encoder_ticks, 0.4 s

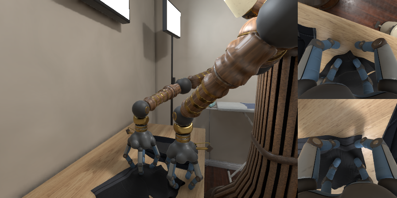R joints -32 73 -85 43 74 -80 -122, 563 411 21, 0 1 -100, -95 -30 0, 69, tips 0 -44 178, 42 0 178, 0 45 179, -46 0 179. L joints 87 100 -133 135 64 -53 26, 363 455 18, 0 0 -100, -89 46 0, 63, tips 0 43 178, 42 0 178, -1 -40 177, -40 0 178. Torso joints 296. Camera 282 1061 465, 34 -93 -16, -94 -34 -2
1681,2874,1082,2534,2893,1137,659,69,0,-44,178,42,0,178,0,45,179,-46,0,179,3033,3188,536,3582,2773,1443,2343,63,0,43,178,42,0,178,-1,-40,177,-40,0,178,296

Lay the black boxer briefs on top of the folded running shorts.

1712,2882,1085,2596,2885,1123,686,42,0,-30,174,23,0,171,0,24,171,-24,0,171,3028,3214,555,3599,2805,1433,2334,72,0,43,179,43,0,179,1,-48,180,-49,0,180,296
